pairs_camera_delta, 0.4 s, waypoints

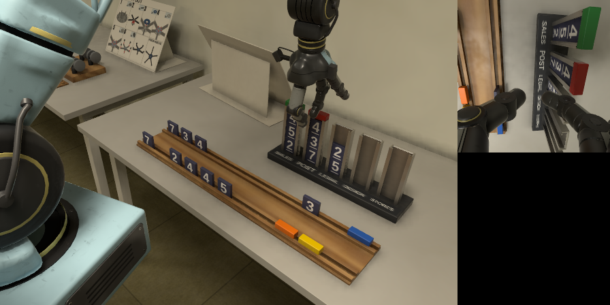R 199 -95 954, 9 77 64, 70 -51 51, 22, tips 0 -24 176, 30 123 159, 0 22 178, -30 119 162. Camera 678, 0 -83 -56

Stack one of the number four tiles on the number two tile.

position x=-153 y=+57 z=+23 rotation rx=-0.3 ry=-0.8 rz=+0.3 grip=+1 thumb thumb_x=+0 thumb_y=-1 thumb_z=+0 index index_x=+0 index_y=+3 index_z=-3 middle middle_x=+0 middle_y=+0 middle_z=+0 ring ring_x=+0 ring_y=+6 ring_z=-5
